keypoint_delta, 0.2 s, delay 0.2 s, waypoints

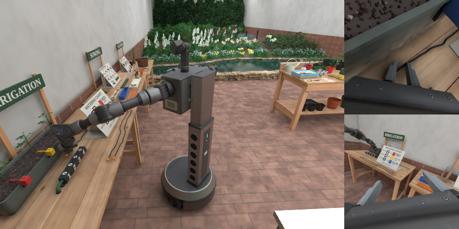R -38 546 1895, -86 9 -51, -49 -43 76, 110. L -766 815 974, -41 82 41, 71 1 70, 24. Base. Camera 831, -1 48 88, 100 3 0

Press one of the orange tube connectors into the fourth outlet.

R501499500 L500501500484499483518500516 B500500500
